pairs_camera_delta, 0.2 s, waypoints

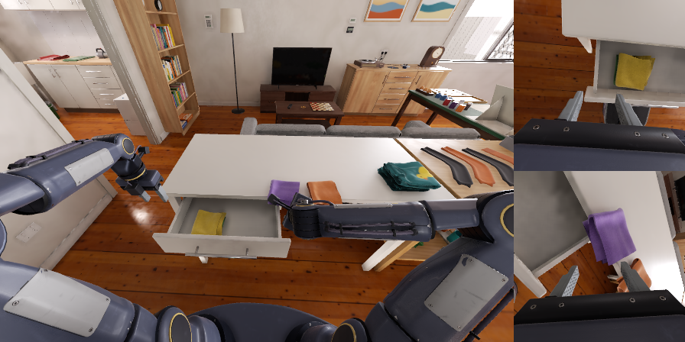R 128 135 629, 4 8 100, 42 -91 5, 73. L -352 94 596, 5 68 73, 100 0 -7, 56. Base. Camera 1426, 0 -75 -66

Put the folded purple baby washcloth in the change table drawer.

R: position x=-6 y=+3 z=+11 rotation rx=+3.4 ry=+0.2 rz=-7.8 | L: position x=-11 y=+0 z=-1 rotation rx=+0.0 ry=+0.5 rz=-0.5
